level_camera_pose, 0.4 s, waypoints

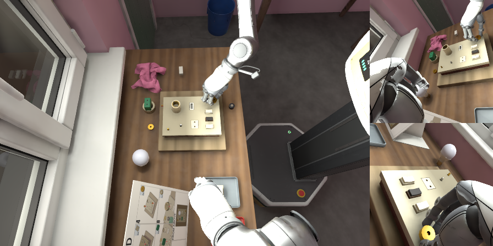R 96 786 420, 0 100 1, -82 0 -57, 17, tips 16 35 134, 26 68 136, 6 67 135, -10 44 67. L 47 582 22, 0 100 0, 51 -1 -86, 73, tips 9 10 133, 16 -111 135, 7 -47 80, -11 -43 71. Base. Camera 871, -3 93 37, 100 3 0
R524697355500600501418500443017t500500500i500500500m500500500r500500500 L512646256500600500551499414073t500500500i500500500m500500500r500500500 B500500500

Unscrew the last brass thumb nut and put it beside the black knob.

R524697355500600500482500402002t501515495i498489497m500493497r500501496 Lt500499500i500498500
